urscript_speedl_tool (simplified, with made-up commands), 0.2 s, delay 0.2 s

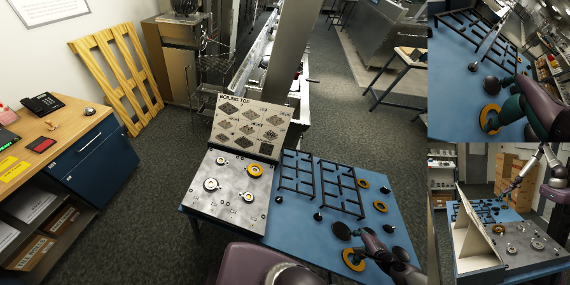R 578 795 129, 0 100 1, 45 -1 89, 95, tips 15 -8 124, 23 102 126, 6 102 125, -10 40 66, -21 39 60. Base. Camera 886, 0 75 66, 100 0 0

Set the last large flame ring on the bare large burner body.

speedl(in_tool([-0.014, -0.003, 0.075, 0.00, 0.00, 0.00]), a=5)
rq_move(2)
set_thumb([0.000, 0.000, 0.000])
set_index([0.000, 0.000, 0.000])
set_middle([0.000, 0.000, 0.000])
set_ring([0.000, 0.000, 0.000])
set_little([0.000, 0.000, 0.000])
set_base([0.000, 0.000, 0.00])
